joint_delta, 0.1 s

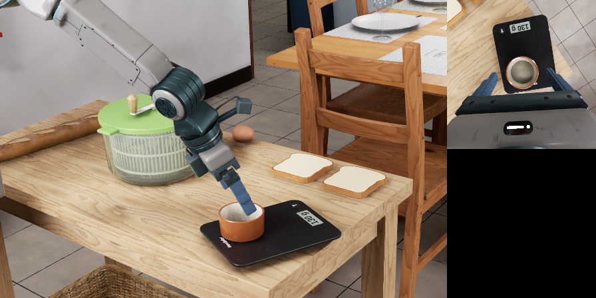R joints -39 52 -13 79 -141 -33 -56, 630 397 98, 21 35 -91, 86 -51 0, 105. Torso joints 539. Camera 1407 -513 689, -61 69 -39, 76 64 -6

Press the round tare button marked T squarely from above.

R453546456410485452590466
